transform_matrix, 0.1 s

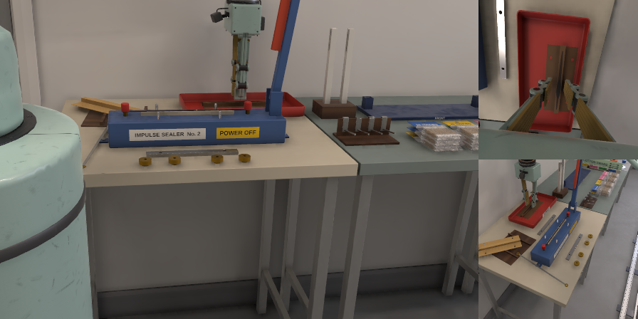R 920 -504 53, 1 0 -100, 100 -1 1, 34. Base. Camera -530 -194 408, 91 -20 -36, -20 -98 4
matrix: 0.006 1.000 0.006 0.920 1.000 -0.006 0.000 -0.504 0.000 0.006 -1.000 0.053; gripper: 0.034
base: 0.000 0.000 0.000

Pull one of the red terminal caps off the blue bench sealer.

matrix: 0.301 0.953 0.004 0.894 0.953 -0.301 -0.014 -0.501 -0.012 0.008 -1.000 0.070
